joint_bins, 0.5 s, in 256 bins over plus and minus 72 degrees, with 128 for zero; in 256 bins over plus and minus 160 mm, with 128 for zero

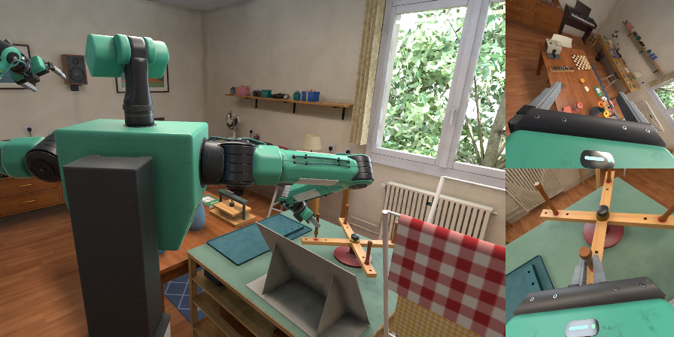R joints 73 69 -107 103 -148 81 126, 528 -572 165, 23 -67 -71, -95 -32 -1, 13. L joints 18 85 38 117 -96 84 51, 466 514 747, 90 0 -43, 19 -89 41, 110. Torso joints 800. Base. Camera -722 -315 786, 96 3 -29, 4 -100 3

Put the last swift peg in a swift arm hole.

127 126 125 125 127 125 131 0 128 128 128 128 128 128 128 255 128 128 128 128
